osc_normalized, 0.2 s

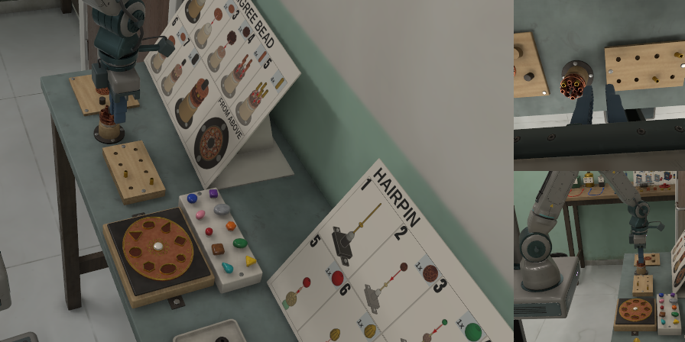R 444 181 92, 0 0 -100, -3 -100 0, 16. Base. Camera 105 -792 984, 41 59 -70, 88 -45 15

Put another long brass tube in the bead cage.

[-0.061, -0.271, -0.059, 0.000, 0.000, 0.000, 0.71, 0.000, 0.000, 0.000]
